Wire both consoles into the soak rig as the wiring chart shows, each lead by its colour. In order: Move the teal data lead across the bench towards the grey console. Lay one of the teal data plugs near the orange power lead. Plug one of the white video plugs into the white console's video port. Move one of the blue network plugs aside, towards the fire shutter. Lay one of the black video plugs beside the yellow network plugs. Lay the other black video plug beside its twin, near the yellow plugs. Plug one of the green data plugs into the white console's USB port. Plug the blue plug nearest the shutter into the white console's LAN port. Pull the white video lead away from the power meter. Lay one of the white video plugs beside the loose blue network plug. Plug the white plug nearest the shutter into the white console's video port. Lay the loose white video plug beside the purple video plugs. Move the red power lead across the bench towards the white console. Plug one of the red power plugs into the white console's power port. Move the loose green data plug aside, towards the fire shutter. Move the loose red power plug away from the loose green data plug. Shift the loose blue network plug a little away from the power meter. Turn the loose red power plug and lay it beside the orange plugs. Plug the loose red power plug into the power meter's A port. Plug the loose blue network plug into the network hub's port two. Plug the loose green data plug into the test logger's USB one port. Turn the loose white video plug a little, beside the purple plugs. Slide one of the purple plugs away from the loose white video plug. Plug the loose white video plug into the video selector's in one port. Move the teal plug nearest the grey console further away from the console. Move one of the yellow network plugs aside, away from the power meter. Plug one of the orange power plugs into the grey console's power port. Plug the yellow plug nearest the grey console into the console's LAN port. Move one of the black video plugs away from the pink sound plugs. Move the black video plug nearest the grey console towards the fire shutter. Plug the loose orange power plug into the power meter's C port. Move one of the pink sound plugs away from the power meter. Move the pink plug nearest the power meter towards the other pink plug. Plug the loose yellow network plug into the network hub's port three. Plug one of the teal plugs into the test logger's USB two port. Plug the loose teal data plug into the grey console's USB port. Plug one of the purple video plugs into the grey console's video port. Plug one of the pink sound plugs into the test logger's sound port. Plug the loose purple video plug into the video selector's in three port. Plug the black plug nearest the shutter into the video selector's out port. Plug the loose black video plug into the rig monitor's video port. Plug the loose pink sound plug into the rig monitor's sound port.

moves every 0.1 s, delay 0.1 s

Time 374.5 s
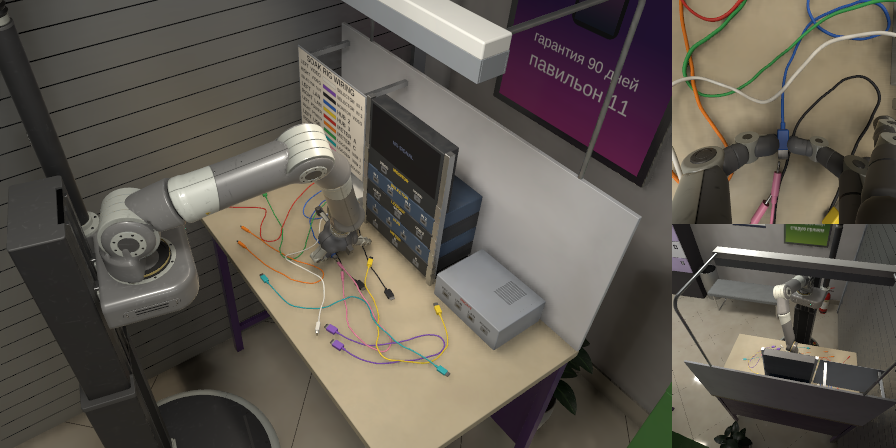C543 R495831570486592536581490557008t500482657i530615665m500514659r470615665e483684497

R500499500t500503499i500492505m500496499r500492505
R497494499t500504499r500495503
R492488496500499500500i500497501m500495498
R484488492500497500500t500504498i500497501m500493496r500497501
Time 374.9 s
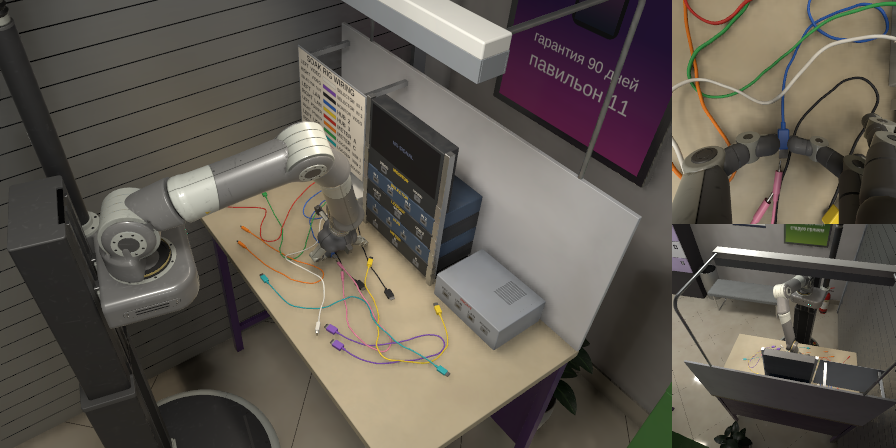C543 R494830569486592536581490557008t500483657i530606670m500514660r470607670e482683497

R478491489500496500500t500505498m500492496r500497502
R477499491500497500500i500497502m500491496r500496502
R481505494t500506497i500497502m500490495r500496502
R491511496500501501500i500496502m500489495r500496502
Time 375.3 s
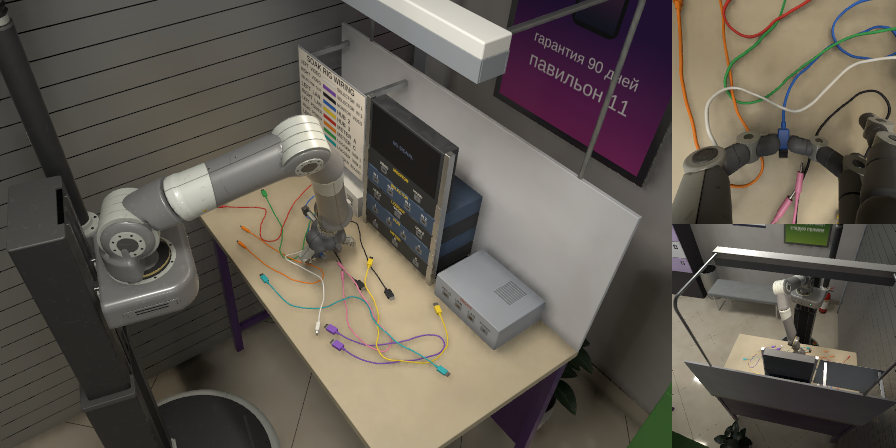C543 R485827565485592535579490561008t500483658i530603672m500514660r470603672e481677495

R501512496500502501500t500507496i500496502m500488494r500496502
R504507497i500495502r500495502
hold
Ri500496502r500494503
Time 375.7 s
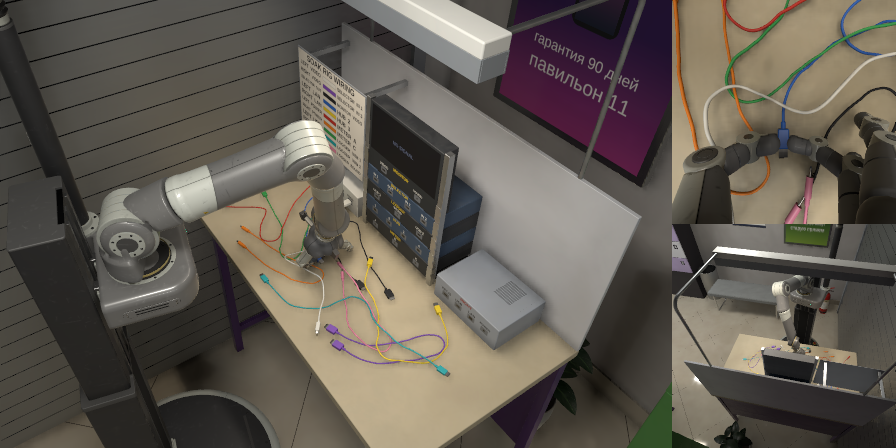C543 R484830564485592536579489560007t500483658i530598674m500514660r470601673e482680494

hold
R500500500500500500500
hold
hold
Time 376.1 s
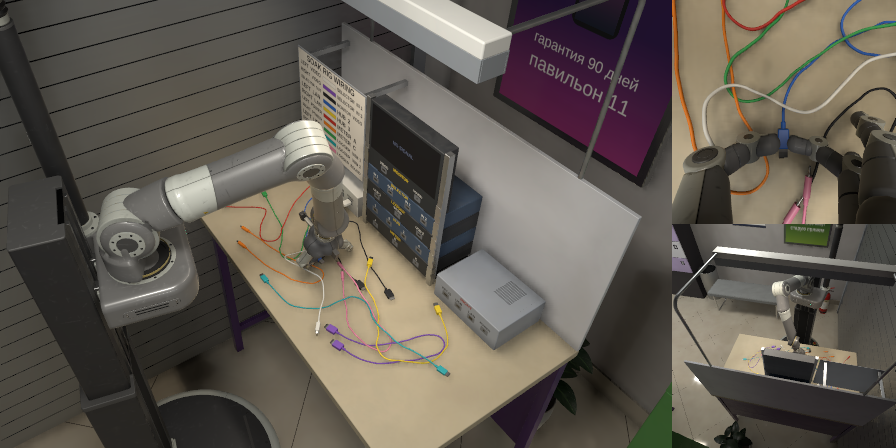C543 R484830564486592536579488560007t500483658i530595676m500514660r470599674e482680494

hold
R500500500500500500500
hold
hold
hold
